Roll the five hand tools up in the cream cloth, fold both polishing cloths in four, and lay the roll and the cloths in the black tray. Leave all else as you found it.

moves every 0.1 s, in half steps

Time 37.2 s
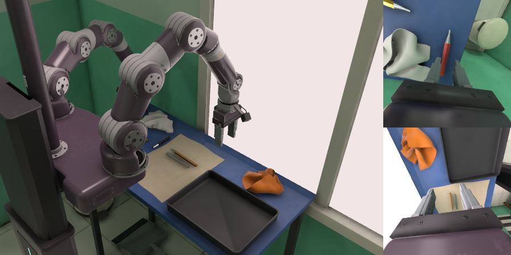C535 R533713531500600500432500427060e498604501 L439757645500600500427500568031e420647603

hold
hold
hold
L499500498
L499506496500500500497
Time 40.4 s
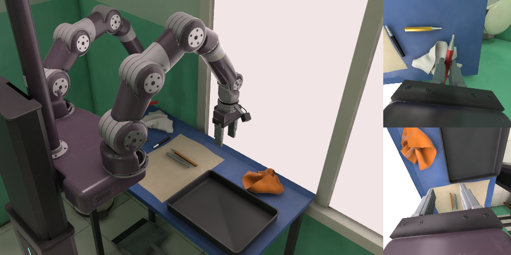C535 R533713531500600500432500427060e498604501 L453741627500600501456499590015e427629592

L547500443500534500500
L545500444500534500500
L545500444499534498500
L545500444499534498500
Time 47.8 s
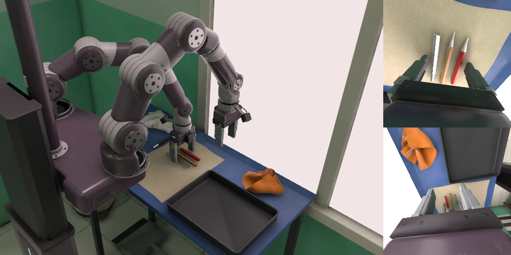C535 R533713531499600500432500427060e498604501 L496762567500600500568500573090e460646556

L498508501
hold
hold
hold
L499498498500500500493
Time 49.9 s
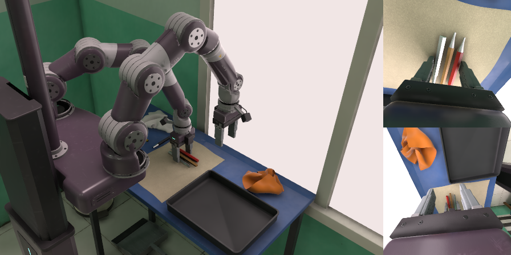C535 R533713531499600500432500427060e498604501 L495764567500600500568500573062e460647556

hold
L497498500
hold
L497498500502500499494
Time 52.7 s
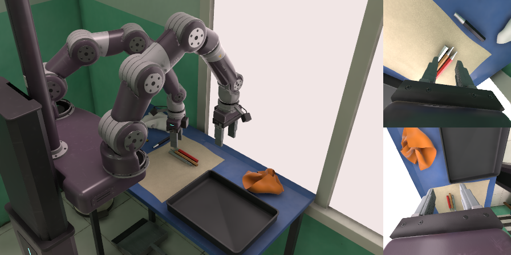C535 R533713531499600500432500427060e498604501 L489751574500600499528501596042e454634561

L482498519500466500496
L482498519501468502500
L482498519501468502500
L481498518500466500500
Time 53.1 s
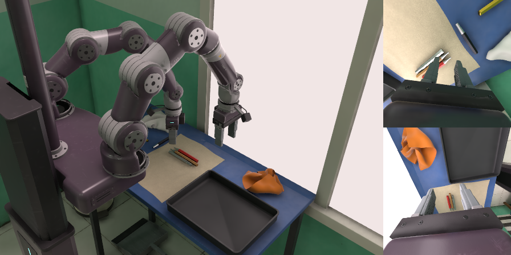C535 R533713531499600500432500427060e498604501 L485751579499600500502500600038e453634564

L481498518500466500496
L481500518500466500500
L484500518502468499500
L484498518502468499500
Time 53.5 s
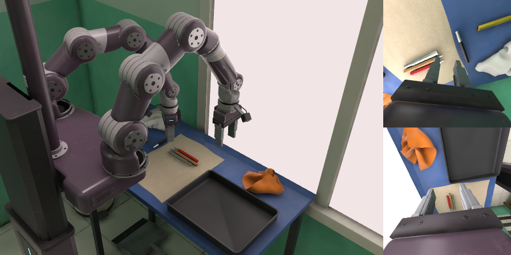C535 R533713531499600500432500427060e498604501 L482751583500600500477500597034e451633567

L482496519500466500497
L481498518500466500500
L481498518500466500500
L482498516500468500500
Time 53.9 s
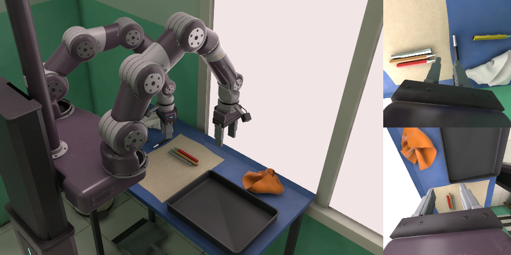C535 R533713531499600500432500427060e498604501 L478751587500600500453500588031e449632570

L484500518500468500496
L484502515501466502500
L485502514501468502500
L484510515500472500500
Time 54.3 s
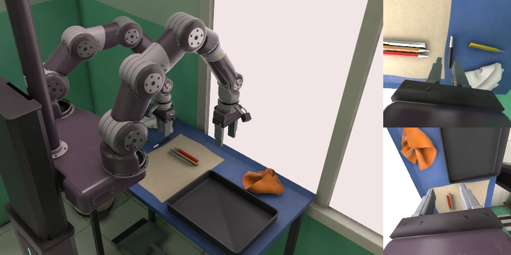C535 R533713531499600500432500427060e498604501 L475751591499600500432499574027e447633572

L484518515500478500500
L489524509500488500500
L495524504
L500514500
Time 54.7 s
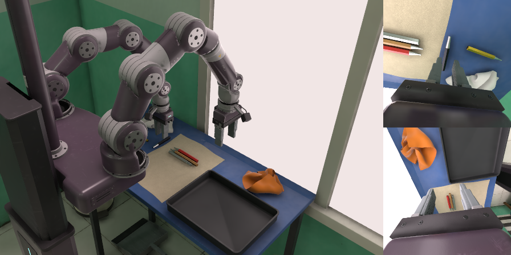C535 R533713531500600500432500427060e498604501 L473756593499600499425500566027e447637575

L499504498
hold
hold
L498504497502500499497
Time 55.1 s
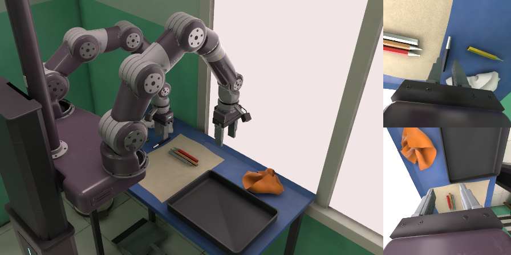C535 R533713531499600500432500427060e498604501 L473757593499600500425500566027e447638575

L496512495502500499495
L495520494
L495526494
L493524495500500497500
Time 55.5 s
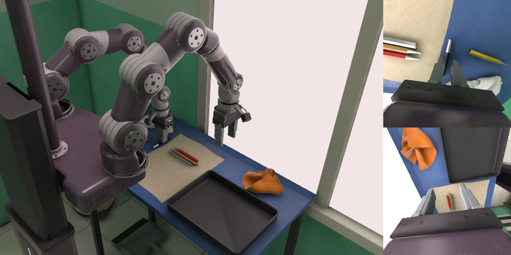C535 R533713531499600500432500427060e498604501 L473761592499600500425499566022e448641575

L495516497
hold
hold
hold
hold
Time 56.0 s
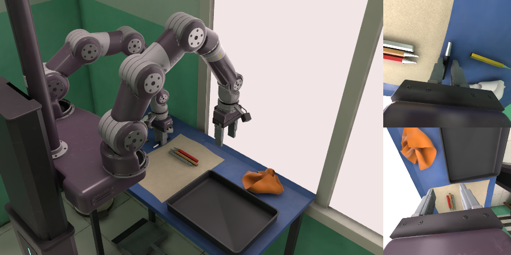C535 R533713531499600500432500427060e498604501 L472764591501600500425500566022e448643575

hold
L498498497
hold
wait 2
L500500500500500500478
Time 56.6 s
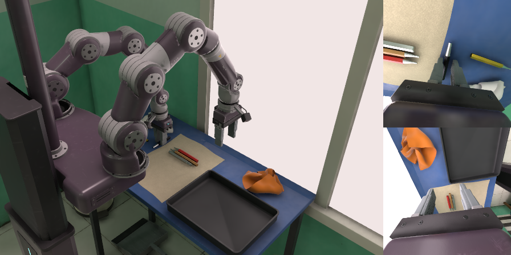C535 R533713531499600500432500427060e498604501 L472764591501600500425500566022e448642575

hold
L499498498
hold
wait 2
L497486500500504500500
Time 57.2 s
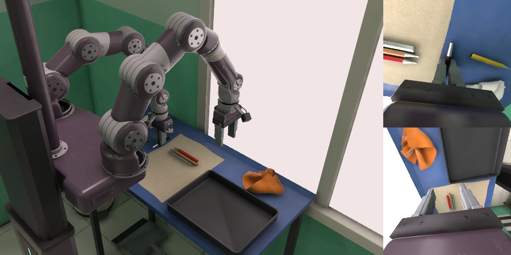C535 R533713531499600500432500427060e498604501 L472764591500600500425500566012e448643575

L497470500500510500500
L500448497500518500500
L505436493501526502500
L508448491500532503500
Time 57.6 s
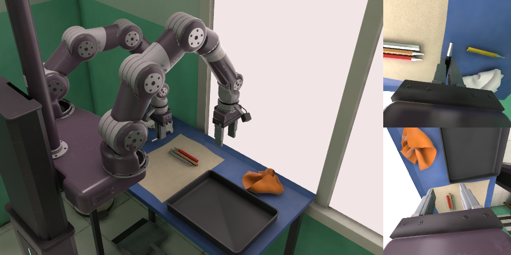C535 R533713531499600500432500427060e498604501 L473754591501600501434500575012e447634573

L510470487498534501500
L513486487500532500500
L513490487500532500500
L513494487500534500500
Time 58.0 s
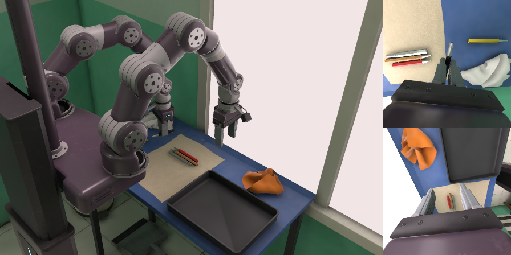C535 R533713531499600500432500427060e498604501 L475750588500600500455500589012e447631570

L513494485500534500500
L515496483500532500500
L515498483500532500500
L515500483500534500500
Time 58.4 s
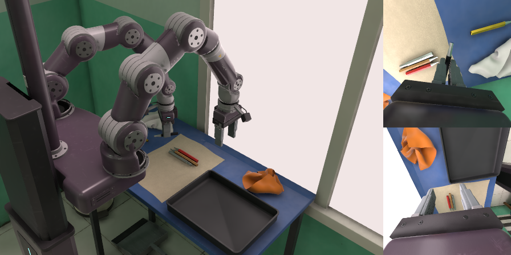C535 R533713531499600500432500427060e498604501 L478750585499600500476500597012e449631568

L516498485499534498500
L516498482499532498500
L516498482500532500500
L515498483502532499500
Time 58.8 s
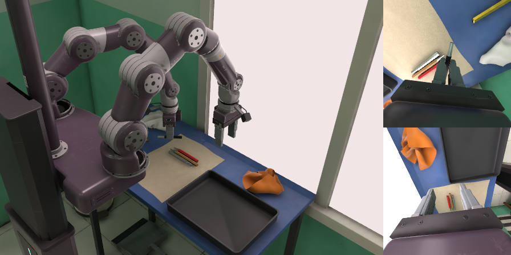C535 R533713531499600500432500427060e498604501 L483750581500600500504500600012e451632565

L515498483502532499500
L515498483500534500500
L515498483500534500500
L516496485499532498500
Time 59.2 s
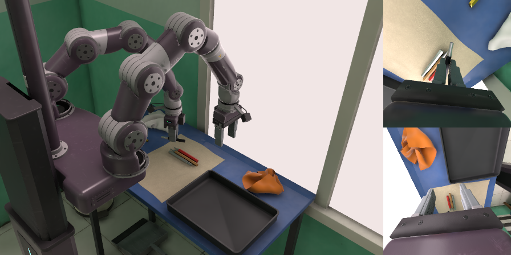C535 R533713531499600500432500427060e498604501 L486750578500600500529500596012e453633562

L516496485499532498500
L513500485500532500500
L512502483500532500500
L512502486500534500500
